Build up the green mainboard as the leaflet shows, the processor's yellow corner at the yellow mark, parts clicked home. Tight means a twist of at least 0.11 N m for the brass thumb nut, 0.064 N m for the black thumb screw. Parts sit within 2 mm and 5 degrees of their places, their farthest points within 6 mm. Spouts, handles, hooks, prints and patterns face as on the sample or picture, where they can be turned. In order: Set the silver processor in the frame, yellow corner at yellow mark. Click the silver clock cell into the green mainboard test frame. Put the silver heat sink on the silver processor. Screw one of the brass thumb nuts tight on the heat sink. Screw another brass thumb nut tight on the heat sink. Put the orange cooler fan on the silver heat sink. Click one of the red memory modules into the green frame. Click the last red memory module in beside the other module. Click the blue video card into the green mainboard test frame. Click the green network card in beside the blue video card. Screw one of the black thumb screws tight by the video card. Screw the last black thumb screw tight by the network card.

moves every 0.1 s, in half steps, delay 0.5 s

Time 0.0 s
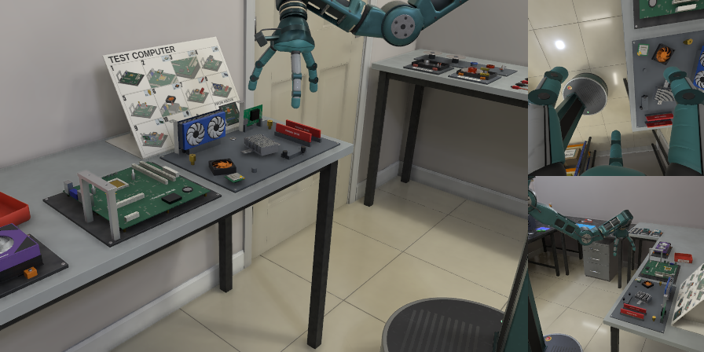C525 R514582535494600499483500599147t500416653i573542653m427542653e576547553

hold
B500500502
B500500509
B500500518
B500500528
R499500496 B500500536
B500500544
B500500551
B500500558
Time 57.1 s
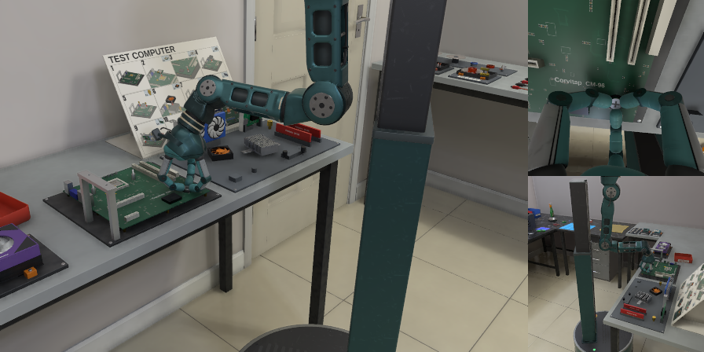C525 R456642526500600500590500544014t500484636i513508636m487508636e533579509

Rt500499500i501500500m499500500
Rt500498500i501501500m499501500
Ri502501500m498501500
hold
Rt500499500
hold
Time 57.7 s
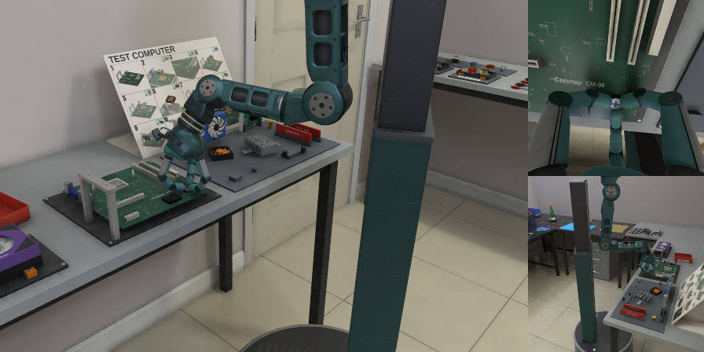C525 R456642526500600500590500544014t500484637i513508636m487508637e533579509

hold
R500496500
R500492500
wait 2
Rt500501500m501499500
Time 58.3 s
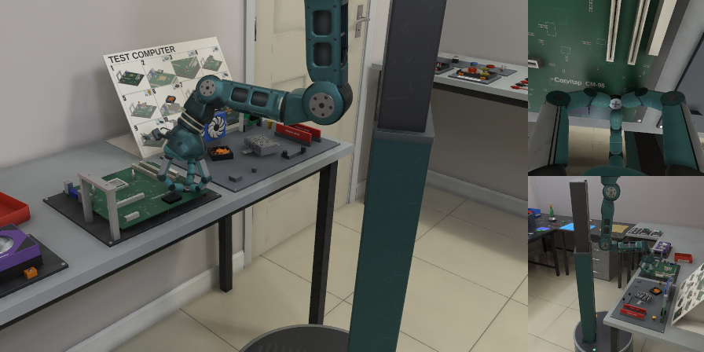C525 R456642526500600500590500544018t500482637i515509636m485509637e533579509

Rt500505500i496498500m505497500
hold
Rt500505500i496498500m505497500
Rt500504500i496497500m505497500
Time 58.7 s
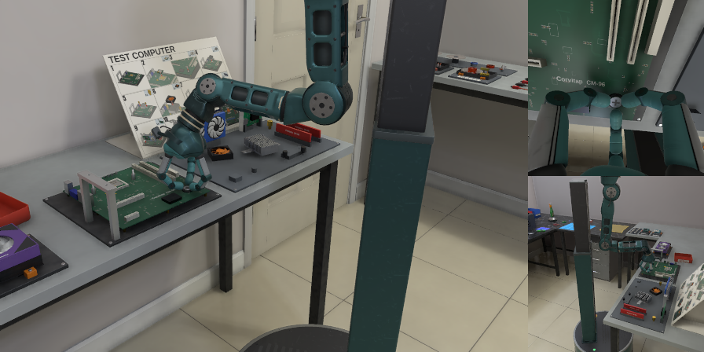C525 R456641526500600500590500544018t500482637i515509636m485509637e534579509

Rt500504500i496497500m505497500
Rt500505500i496497500m505497499
Rt500505500i495497500m504498499
Rt500503500i497499500m501499499
Rt500503498i496498497m505497497
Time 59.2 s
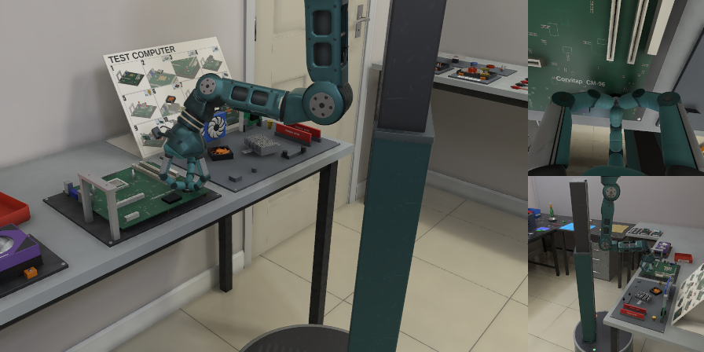C525 R456641526500600500590500544008t500488637i511507636m490506637e534579509

Rt500505496i494496495m508495495
R500502500t500508493i489494490m513493490
R500506500t500511491i486492488m515491487
R499508498
R497510500t500510493
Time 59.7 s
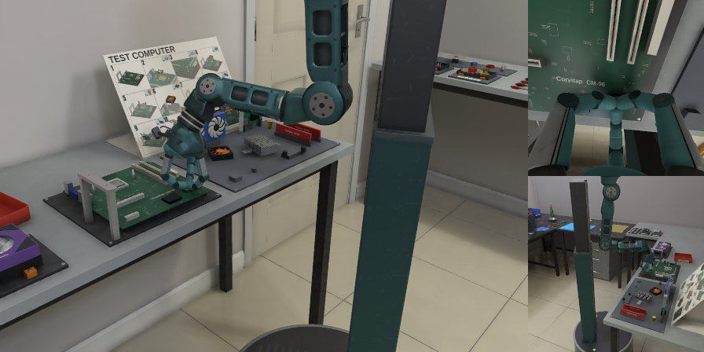C525 R456641526500600500590500544000t500492638i507504638m493504638e534579509

R497512500
R497514500
R497518500
R500522500
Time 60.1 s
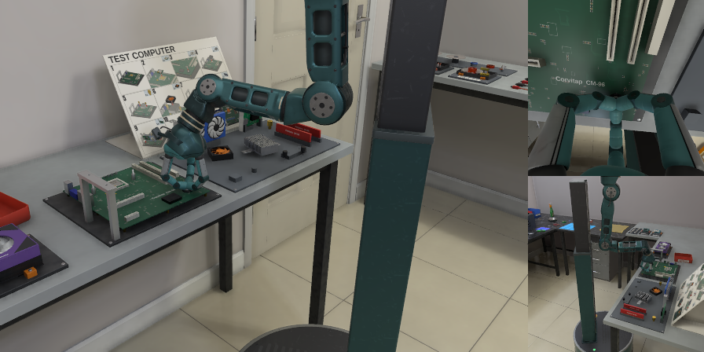C525 R456641526500600500590500544000t500493636i506504636m494503636e534579509

R498524501t500509494
R497526500
R497518500
R497504500i488493491m514492490
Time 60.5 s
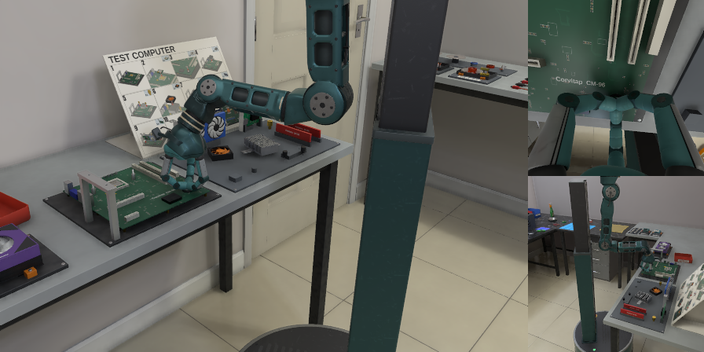C525 R456641526500600500590500544000t500493636i506504636m494503636e533579509

R497488500
R497468500
R502454499i487493490
R504450499
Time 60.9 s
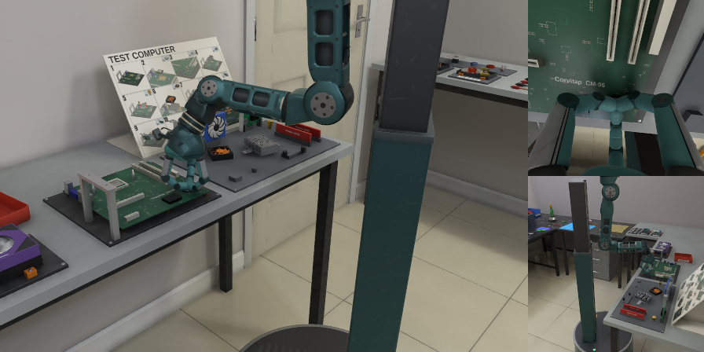C525 R456642526499600500590501544000t500493635i506504635m494503635e533579509

R503456500
R498466501
R498480501
R498492501t500507495i490494492m512493491
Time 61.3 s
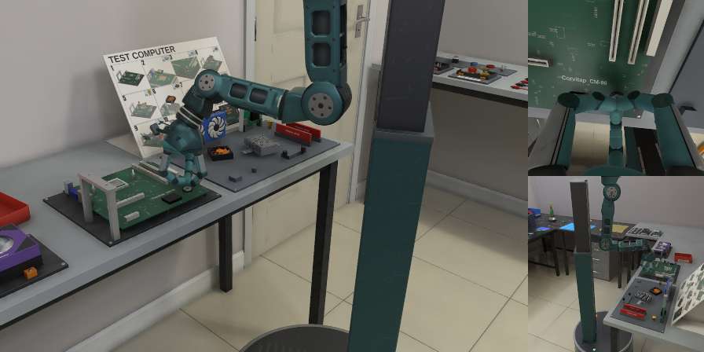C525 R456637526500600500590500544000t500493636i506504636m494503636e533579509

Rt500503498i495497497m506496496
Rt500500499i498499498m503498498
hold
Rt500497502i502501502m500500501
